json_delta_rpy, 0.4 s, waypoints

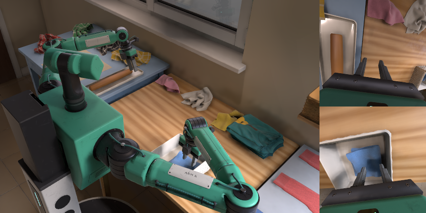R 388 -279 87, 0 9 -100, 0 -100 -9, 40. L 608 365 169, 8 -30 -95, -4 -95 29, 36. Base. Camera -336 -861 1114, 54 57 -62, 73 -69 0

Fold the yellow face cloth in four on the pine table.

{"right": {"position": {"x": 21.2, "y": 17.4, "z": 65.9}, "rotation": {"roll": -5.0, "pitch": 0.0, "yaw": 0.0}}, "left": {"position": {"x": 0.2, "y": 0.1, "z": 0.4}, "rotation": {"roll": -0.1, "pitch": 0.0, "yaw": 0.0}}}
